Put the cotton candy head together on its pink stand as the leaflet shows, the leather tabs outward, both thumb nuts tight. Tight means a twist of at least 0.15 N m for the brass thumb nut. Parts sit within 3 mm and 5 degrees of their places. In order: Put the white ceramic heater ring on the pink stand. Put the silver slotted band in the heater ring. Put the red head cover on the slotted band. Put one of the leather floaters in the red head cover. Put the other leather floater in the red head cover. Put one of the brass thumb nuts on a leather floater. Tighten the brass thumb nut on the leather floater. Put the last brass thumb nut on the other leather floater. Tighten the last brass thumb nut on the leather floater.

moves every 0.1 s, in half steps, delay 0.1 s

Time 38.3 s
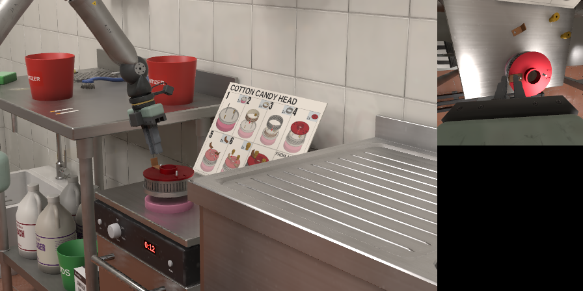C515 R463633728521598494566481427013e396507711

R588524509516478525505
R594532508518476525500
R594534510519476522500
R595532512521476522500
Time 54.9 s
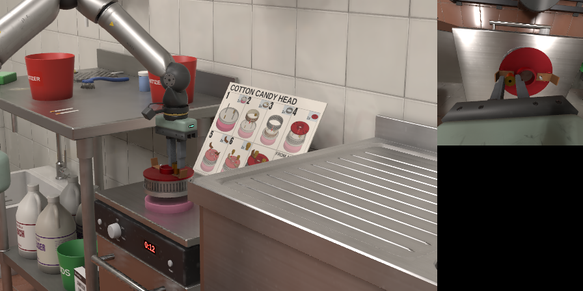C515 R474636705500600500427500569022e404524724

hold
hold
hold
R500500498500492500500
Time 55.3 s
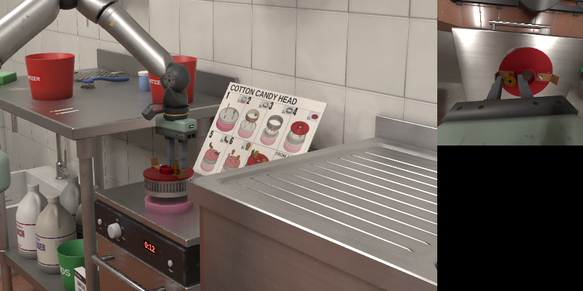C515 R474637705500600500427500569032e404524724

R500500498500450500500
R500500500500406500500e508482474
R500498500500386500500
R500500500500382500500
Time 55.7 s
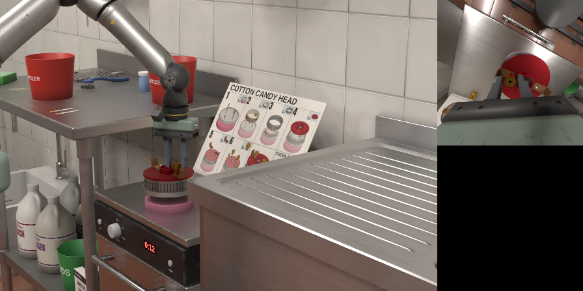C515 R474637705500600499401500516032e406520718

R500500500500382502500
R500500500500382502500
R500498500502382500500
R500498500502382500500
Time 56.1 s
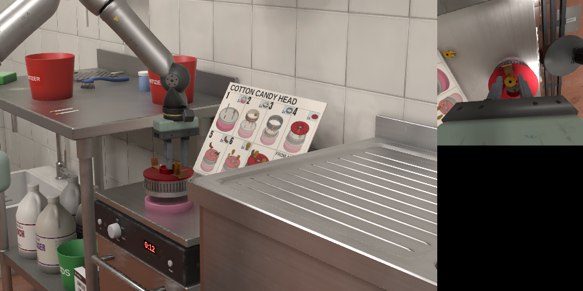C515 R474636705500600500427500432032e408515709

R500500500500384500500
R500500500500384500500
R498500500500384500500
R500500500500382500500
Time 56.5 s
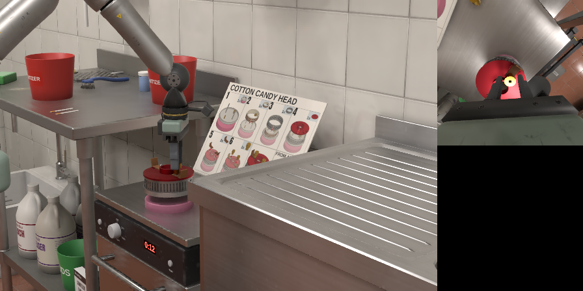C515 R474636705500600500507500400032e411513699

R500500500500382500500e511496465
R500500498500384502500
R498500500500384502500
R500500500500384500500
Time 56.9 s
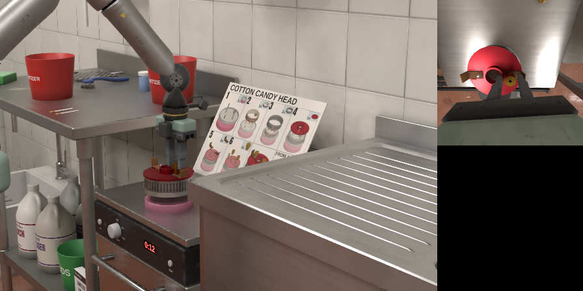C515 R474636705499600500583501444032e414512690

R500500500500382500500
R500500500500382500500
R500500500502384500500
R500500500502384500500
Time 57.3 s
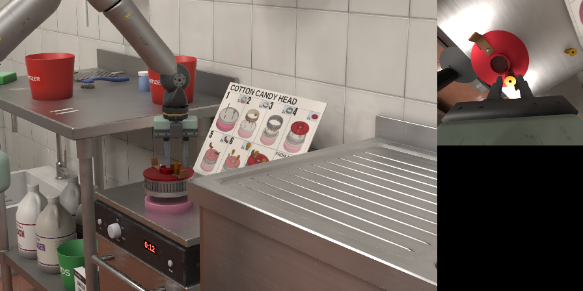C515 R474636705500600500595500530032e416512681

R500502500500384500500
R500502500500384500500
R500500500500382500500
R500498500500390500500
